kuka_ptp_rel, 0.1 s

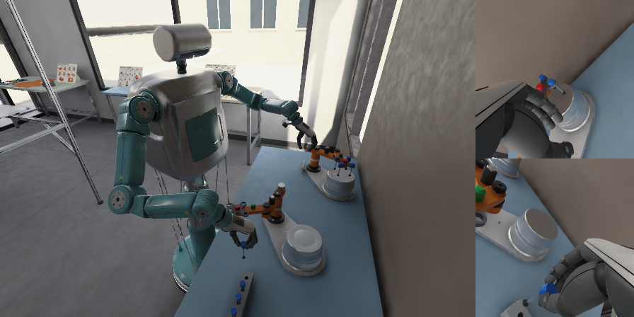R joints 19 36 -20 100 48 -66 -13, 474 -251 195, 1 0 -100, 82 57 1, 12, tips 16 33 125, 21 61 125, 4 58 126. L joints 11 56 -13 114 34 -72 41, 450 390 254, 0 0 -100, -98 -21 0, 31, tips 15 -24 124, 22 -70 126, 4 -70 125. Torso joints 460. Base. Camera 761 -677 852, -49 70 -53, 83 56 -3

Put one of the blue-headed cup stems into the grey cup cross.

R: PTP_REL {A1 0.35, A2 1.13, A3 0.19, A4 4.54, A5 1.17, A6 -2.99, A7 1.52}
R: GRIP(0.0)
L: PTP_REL {A1 -0.05, A2 0.03, A3 0.03, A4 0.03, A5 0.01, A6 0.02, A7 0.02}
L: GRIP(31.4)
